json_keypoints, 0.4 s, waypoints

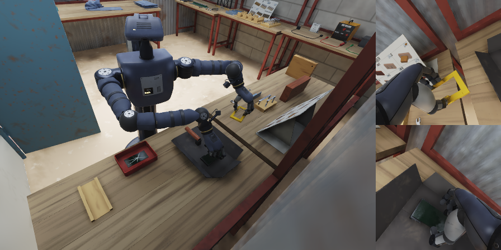R 578 159 32, 0 3 -100, 97 24 1, 37, tips 15 11 113, 16 83 114, 6 43 74, -10 40 66, -21 39 59. L 459 382 154, 0 0 -100, -87 -49 0, 42, tips 15 -19 124, 21 -76 126, 4 -76 125, -12 -69 122, -27 -72 109. Base. Camera 1007 -265 771, -62 37 -69, 44 89 8
{"right": {"points": [577.8, 154.7, 151.9, 549.8, 151.7, 31.8, 605.4, 165.6, 32.1], "thumb": [15.1, 10.9, 113.0], "index": [15.5, 83.2, 114.4], "middle": [6.2, 43.3, 74.2], "ring": [-9.9, 40.1, 66.0], "little": [-21.1, 38.9, 59.3]}, "left": {"points": [459.0, 382.6, 273.6, 432.3, 367.1, 153.6, 486.3, 397.8, 153.7], "thumb": [14.8, -19.2, 124.5], "index": [21.3, -75.9, 125.7], "middle": [4.2, -76.5, 125.4], "ring": [-12.4, -69.3, 121.7], "little": [-27.4, -71.7, 109.2]}, "base": [0.0, 0.0, 0.000]}

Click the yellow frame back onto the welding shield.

{"right": {"points": [565.1, 121.1, 217.7, 538.2, 111.1, 97.6, 592.3, 131.1, 97.7], "thumb": [15.0, 11.0, 112.9], "index": [15.6, 83.2, 114.5], "middle": [6.3, 43.6, 73.7], "ring": [-10.0, 40.1, 65.5], "little": [-20.8, 39.0, 59.4]}, "left": {"points": [471.7, 361.1, 268.7, 451.1, 350.1, 148.6, 492.8, 371.6, 148.7], "thumb": [18.8, -49.2, 115.5], "index": [20.3, -56.8, 121.4], "middle": [4.4, -63.2, 122.0], "ring": [-12.4, -69.7, 121.7], "little": [-27.3, -71.5, 109.2]}}
